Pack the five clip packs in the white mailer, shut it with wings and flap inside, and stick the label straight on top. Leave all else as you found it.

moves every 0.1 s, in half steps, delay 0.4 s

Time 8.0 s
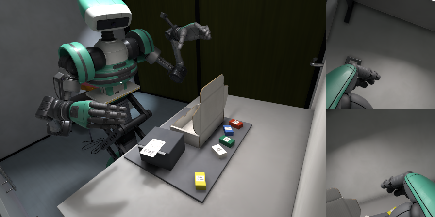C528 R457563374586537534547465419096t515488623i521606624m504606625r487607622l472604602e365606432 L524529444491536407413543525096t515512623i521394624m504394625r487393622l472396602e513595543

hold
R499492501e487488498 L499492501e494498494
R499476501e469464494 L497478503e482492484
R497460503499500499500e459440492 L497460503499500499500e474478481
R496448501e459428489 L497448503e472466480
R497444500e465428489 L497444503e476460478
R500452500e473434492 L500452500e478460483
R503460500e479440498 L503460497e478462491
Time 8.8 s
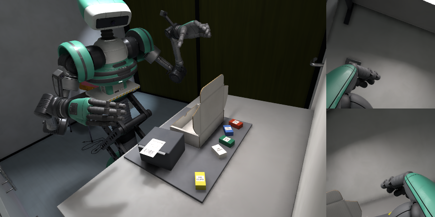C528 R457559374586537534547465419096t515488623i521606624m504606625r487607622l472604602e362603431 L524526445491536407413544525096t515512623i521394624m504394625r487393622l472396602e512594541

R501462499e480440497 L503462497e476462492
R501462499e480440497 L503462500e475464491
R500472500e480444500 L501472499501500501500e470470495
R499488499501500501500e483458502 L501488499e472484497
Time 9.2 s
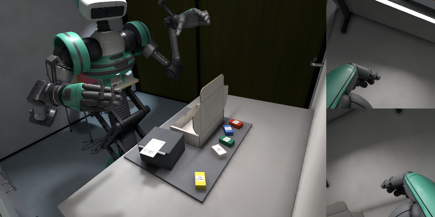C528 R457548375587537534547465419096t515488623i521606624m504606625r487607622l472604602e354588428 L523515445491535407414544525096t515512623i521394624m504394625r487393622l472396602e507586537

Re490480501 Le482498495
R503504500
L501500499
hold
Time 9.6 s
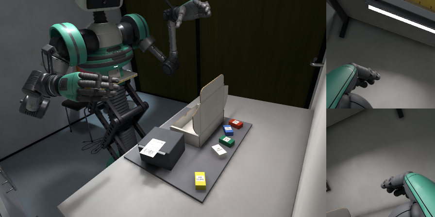C528 R457541374587537534547465419096t515488623i521606624m504606625r487607622l472604602e350576428 L524508444491536407414544525096t515512623i521394624m504394625r487393622l472396602e502579535

hold
Li499500500m500504500
Li498500500m500524497r500516501l500505502
Li496500500m501550480r500543492l502529507
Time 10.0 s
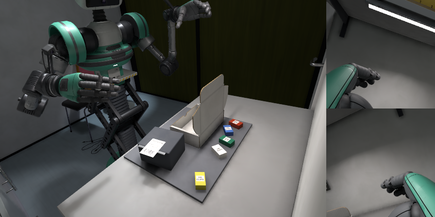C528 R457542374586537534547466419096t515488623i521606624m504606625r487607622l472604602e349573428 L524508444491536407413543525096t515512623i521394624m504394625r487393622l472396602e499579534

Li495500500m502553457r502561465l506557491
Lm502532458r503546448l507557463
Lm501511476r502519460l504530455
Lm500503492l500506469
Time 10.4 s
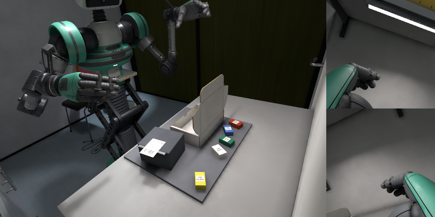C528 R457542374586537534547465419096t515488623i521606624m504606625r487607622l472604602e349573428 L524508444491536407414543525094t515512623i520394624m504412624r487405623l472400604e499578534

Lm500501495r500500496l500499488
Lr500500496
Ri499500500m500496500 Lr500499497
Ri497500500m500476497r500484501l500495502 Lr500500498
